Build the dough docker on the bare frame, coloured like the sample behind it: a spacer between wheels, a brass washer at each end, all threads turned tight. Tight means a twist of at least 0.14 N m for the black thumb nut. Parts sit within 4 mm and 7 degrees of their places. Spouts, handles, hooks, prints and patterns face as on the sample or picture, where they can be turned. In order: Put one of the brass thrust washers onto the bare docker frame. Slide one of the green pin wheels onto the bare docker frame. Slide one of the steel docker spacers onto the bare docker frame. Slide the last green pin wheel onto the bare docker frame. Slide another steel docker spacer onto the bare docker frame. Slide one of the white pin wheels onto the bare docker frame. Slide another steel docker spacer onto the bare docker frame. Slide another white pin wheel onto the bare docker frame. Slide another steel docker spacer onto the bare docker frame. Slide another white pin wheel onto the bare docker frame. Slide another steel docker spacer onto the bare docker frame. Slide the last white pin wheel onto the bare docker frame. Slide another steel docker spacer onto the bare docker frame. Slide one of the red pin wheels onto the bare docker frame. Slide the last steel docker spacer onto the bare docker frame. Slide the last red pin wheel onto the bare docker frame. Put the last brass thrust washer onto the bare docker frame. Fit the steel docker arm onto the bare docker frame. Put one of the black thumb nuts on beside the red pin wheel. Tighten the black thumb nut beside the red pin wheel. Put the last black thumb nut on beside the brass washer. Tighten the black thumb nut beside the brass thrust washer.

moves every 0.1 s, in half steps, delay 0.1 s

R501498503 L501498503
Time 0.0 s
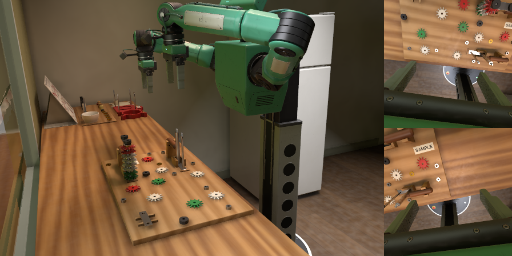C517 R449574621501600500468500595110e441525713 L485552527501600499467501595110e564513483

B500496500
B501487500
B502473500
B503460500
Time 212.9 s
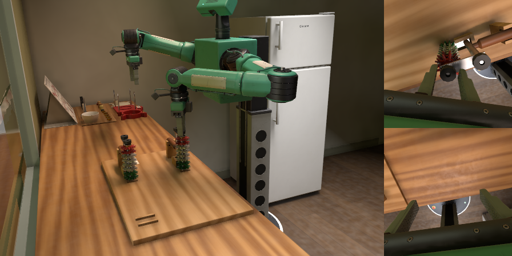C517 R426574676501600500468500595110e417525768 L485606566500600500515500599037e571556533

L501498503500408500500
L501496503497384501500
L501496503497378501500
L501498503497378501500
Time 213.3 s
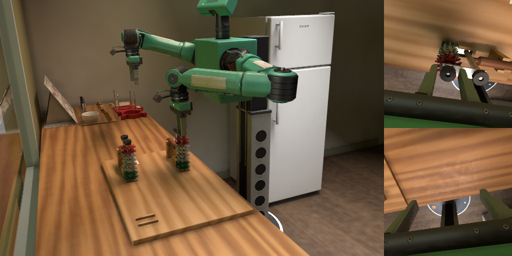C517 R426574676501600500468500595110e417525768 L485605566500600500444500583037e572556533

L501498503498378499500
L501498503498380499500
L501498503497380501500
L501498503497378501500e499494497
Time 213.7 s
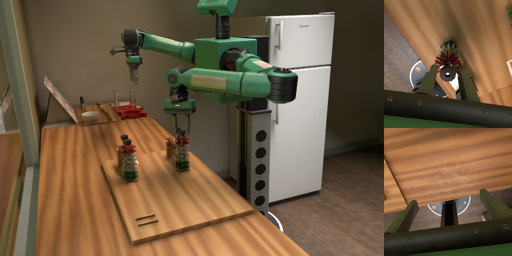C517 R426574676501600500468500595110e417525768 L485606566500600500401500511037e572557533

L503498503497378501500
L501496503498378499500
L501498503498380499500
L501498503497380501500
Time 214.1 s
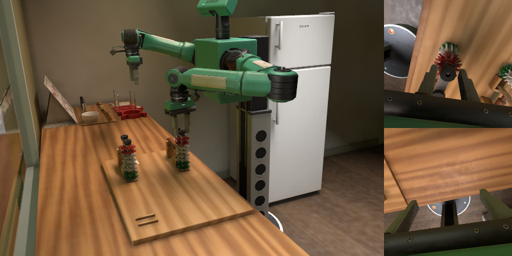C517 R426574676501600500468500595110e417525768 L485605566500600500428500431037e571556533

L501498503497378501500
L501498503497378501500
L501498503498378499500
L501498503498380499500
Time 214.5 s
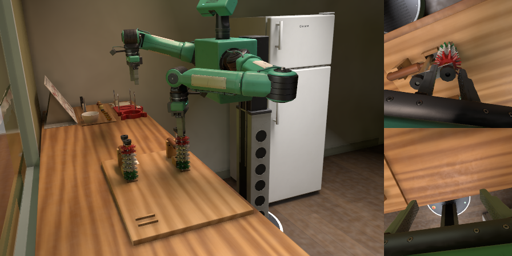C517 R426574676501600500468500595110e417525768 L485606566500600500507500400037e572556533

L501498503497380501500
L501498503497378501500
L503496503498378499500
L501496503498378499500
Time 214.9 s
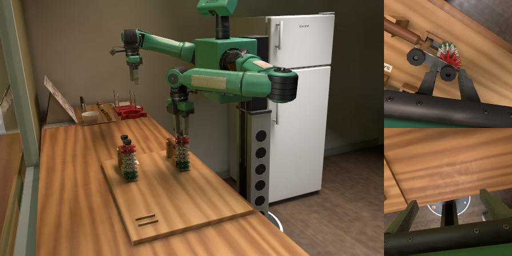C517 R426574676501600500468500595110e417525768 L485605566500600500581500441037e572556533

L501498503498380499500
L501500503497380501500
L501498503496378500500e497496497
L501498503498378499500
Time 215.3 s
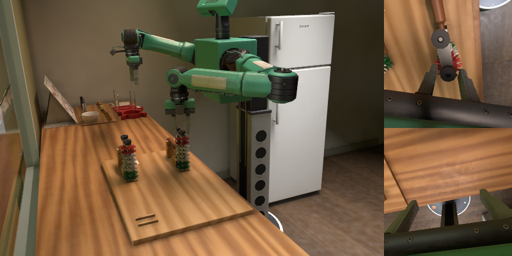C517 R426574676501600500468500595110e417525768 L485606566500600500597500523037e572556533

L501496503498386499463
L503498503498428499500
L501498503500472500500
hold
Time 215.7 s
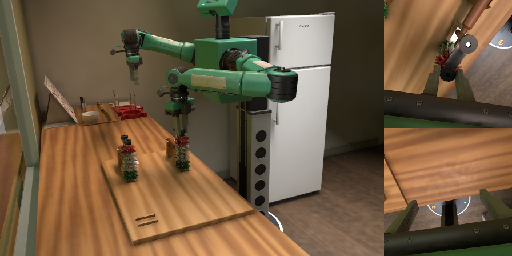C517 R426574676501600500468500595110e417525768 L485606566500600500571500570026e572556533

hold
hold
L501498503500548500500
L501498503500596500500
L501498503502620501500
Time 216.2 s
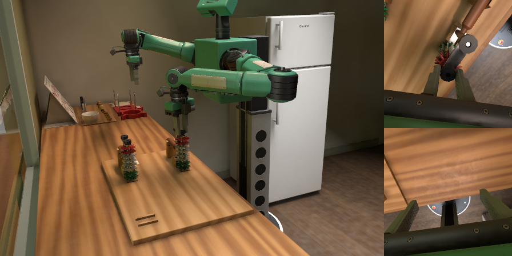C517 R426574676501600500468500595110e417525768 L485606566500600500585500553026e571556533

L501498503502620501500
L503498503502622501500
L503498503503622499500
L501498503503622499500
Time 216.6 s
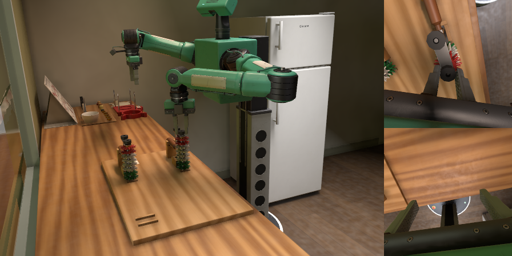C517 R426574676501600500468500595110e417525768 L485606566500600500595500469026e572556533

L501498503503620499500
L503498503503620499500
L503498503503622499500
L503498503503622499500
